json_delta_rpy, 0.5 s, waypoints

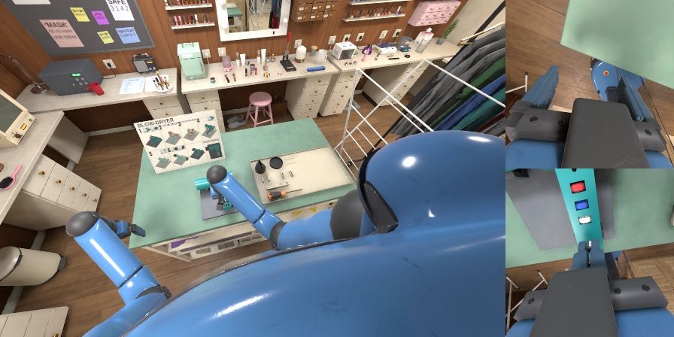R 446 -48 106, 0 -1 -100, -19 -98 1, 8. L 441 371 121, 1 0 -100, 1 -100 0, 94. Base. Camera 95 -30 860, 50 -23 -83, -42 -91 0

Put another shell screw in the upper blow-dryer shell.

{"right": {"position": {"x": -0.3, "y": 1.1, "z": -12.6}, "rotation": {"roll": 0.0, "pitch": -0.1, "yaw": 0.0}, "grip": 0.00}, "left": {"position": {"x": 0.0, "y": 0.2, "z": -0.1}}, "base": {"forward": 0.1, "left": 0.1, "turn_left": 0.0}}
